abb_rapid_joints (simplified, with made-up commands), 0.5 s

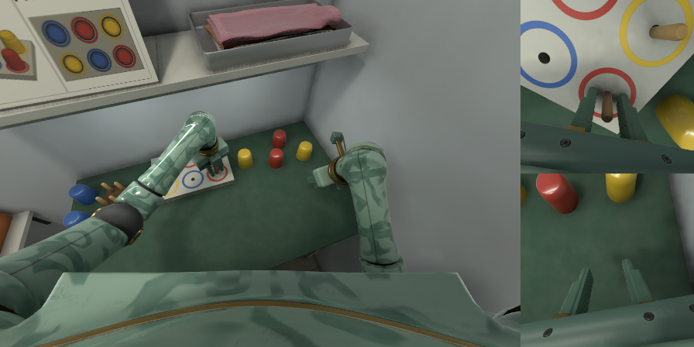R joints 7 6 -10 123 53 -123 37, 420 -180 101, 39 15 -91, 35 -94 0, 40. L joints 37 13 -35 82 73 -127 116, 486 158 41, 0 0 -100, 63 -77 0, 28. Torso joints 384. Base. Head 0 58. Camera 119 0 606, 53 0 -85, 0 -100 0
T_ROB_R: MoveAbsJ [6.7,5.6,-9.9,123.3,52.8,-123.4,37.3], v10, fine, tool0;
T_ROB_R: g_MoveTo 40.4;
T_ROB_L: MoveAbsJ [36.9,13.4,-34.9,82.0,73.4,-127.2,116.5], v10, fine, tool0;
T_ROB_L: g_MoveTo 27.8;
Set_torso [383.7];
Set_base [0.0,0.0,0.0];
Set_head [0.0,58.0];

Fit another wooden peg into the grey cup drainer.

T_ROB_L: MoveAbsJ [37.7,13.6,-34.1,85.0,78.0,-133.2,121.2], v50, fine, tool0;
Set_base [0.1,0.1,0.0];
